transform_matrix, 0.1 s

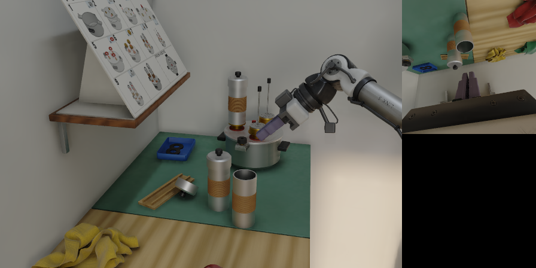R 650 186 255, 71 10 -70, -14 99 0, 3. Base. Camera 466 1092 633, 33 -86 -38, -94 -35 -1
matrix: -0.692 -0.142 0.708 0.650 -0.102 0.990 0.099 0.186 -0.715 -0.004 -0.699 0.255; gripper: 0.003
base: 0.000 0.000 0.000

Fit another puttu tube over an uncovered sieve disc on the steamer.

matrix: -0.697 -0.143 0.702 0.643 -0.102 0.990 0.100 0.185 -0.710 -0.001 -0.705 0.190; gripper: 0.038
